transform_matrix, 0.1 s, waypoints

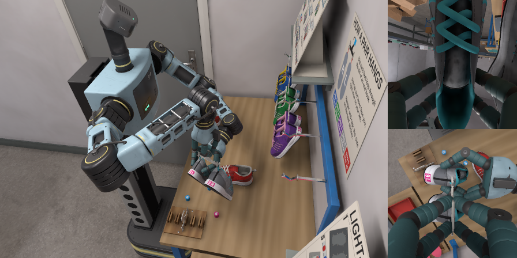R 396 -216 1155, -6 8 -99, 41 91 5, 0, tips 19 -5 131, 19 7 130, -19 7 130, -19 -6 130. L 356 -202 1036, -44 -85 -27, 90 -43 -11, 34, tips 18 27 130, 19 -23 129, -19 -22 129, -19 26 130. Base. Camera 581 -820 1835, -25 70 -67, 97 23 -12
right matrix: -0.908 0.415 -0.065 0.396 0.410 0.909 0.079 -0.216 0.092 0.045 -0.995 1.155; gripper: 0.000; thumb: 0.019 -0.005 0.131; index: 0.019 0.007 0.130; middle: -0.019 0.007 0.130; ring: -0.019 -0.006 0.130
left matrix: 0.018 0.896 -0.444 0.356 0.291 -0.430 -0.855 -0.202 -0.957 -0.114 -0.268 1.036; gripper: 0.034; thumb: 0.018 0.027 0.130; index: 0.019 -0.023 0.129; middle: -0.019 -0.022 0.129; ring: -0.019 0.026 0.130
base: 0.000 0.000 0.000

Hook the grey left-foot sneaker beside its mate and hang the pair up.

right matrix: -0.904 0.423 -0.056 0.396 0.418 0.905 0.083 -0.216 0.086 0.051 -0.995 1.156; thumb: 0.019 0.018 0.116; index: 0.019 -0.031 0.098; middle: -0.020 -0.030 0.100; ring: -0.019 0.028 0.104
left matrix: 0.032 0.900 -0.435 0.357 0.285 -0.425 -0.859 -0.202 -0.958 -0.097 -0.270 1.036; gripper: 0.035; thumb: 0.018 0.029 0.130; index: 0.019 -0.025 0.129; middle: -0.019 -0.024 0.129; ring: -0.019 0.028 0.130
base: 0.000 0.000 -0.001
